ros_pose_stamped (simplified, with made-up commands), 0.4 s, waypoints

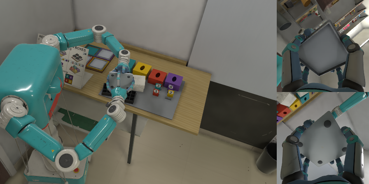R 491 -9 1207, 0 100 1, -15 -1 99, 118, tips 0 -67 124, 66 0 124, 0 64 124, -67 0 124. L 493 3 1206, -1 -100 -1, 99 -1 -15, 119, tips 0 66 124, 65 0 123, 0 -67 123, -65 0 123. Base. Camera 539 -898 2023, 4 71 -70, 100 3 9
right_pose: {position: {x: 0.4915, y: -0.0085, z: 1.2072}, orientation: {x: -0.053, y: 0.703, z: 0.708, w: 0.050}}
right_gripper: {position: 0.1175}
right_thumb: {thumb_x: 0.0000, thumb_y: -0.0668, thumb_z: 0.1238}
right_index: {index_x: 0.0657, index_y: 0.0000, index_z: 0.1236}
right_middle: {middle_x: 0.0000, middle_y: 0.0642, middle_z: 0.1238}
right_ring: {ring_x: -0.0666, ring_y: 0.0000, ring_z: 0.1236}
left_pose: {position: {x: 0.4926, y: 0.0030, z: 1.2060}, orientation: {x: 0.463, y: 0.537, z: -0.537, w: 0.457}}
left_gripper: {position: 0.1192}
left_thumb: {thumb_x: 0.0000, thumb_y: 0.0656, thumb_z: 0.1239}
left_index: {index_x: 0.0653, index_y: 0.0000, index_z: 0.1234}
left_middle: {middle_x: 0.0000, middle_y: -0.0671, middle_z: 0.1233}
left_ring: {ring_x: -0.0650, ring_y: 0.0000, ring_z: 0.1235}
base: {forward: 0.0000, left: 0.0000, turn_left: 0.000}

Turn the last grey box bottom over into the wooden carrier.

right_pose: {position: {x: 0.4923, y: -0.0106, z: 1.2062}, orientation: {x: -0.053, y: 0.703, z: 0.707, w: 0.051}}
right_gripper: {position: 0.1257}
right_thumb: {thumb_x: 0.0000, thumb_y: -0.0716, thumb_z: 0.1236}
right_index: {index_x: 0.0702, index_y: 0.0000, index_z: 0.1233}
right_middle: {middle_x: 0.0000, middle_y: 0.0687, middle_z: 0.1238}
right_ring: {ring_x: -0.0694, ring_y: 0.0000, ring_z: 0.1235}
left_pose: {position: {x: 0.4933, y: 0.0015, z: 1.2053}, orientation: {x: 0.462, y: 0.536, z: -0.539, w: 0.457}}
left_gripper: {position: 0.1047}
left_thumb: {thumb_x: 0.0000, thumb_y: 0.0594, thumb_z: 0.1250}
left_index: {index_x: 0.0532, index_y: 0.0040, index_z: 0.1255}
left_middle: {middle_x: 0.0000, middle_y: -0.0590, middle_z: 0.1254}
left_ring: {ring_x: -0.0535, ring_y: 0.0040, ring_z: 0.1255}
base: {forward: -0.0028, left: 0.0007, turn_left: -0.012}
